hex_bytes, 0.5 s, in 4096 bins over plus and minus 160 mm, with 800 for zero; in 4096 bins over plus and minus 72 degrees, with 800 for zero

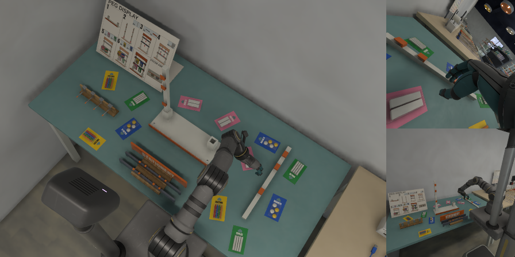R 325 1614 583, 18 98 -2, 73 -14 -67, 29, tips 13 18 105, 20 60 105, 5 60 106. Base. Camera 2453, 3 90 43, 100 -4 0

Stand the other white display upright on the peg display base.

8A9A6293A89F79D778A51800800800800800800800800800800800800
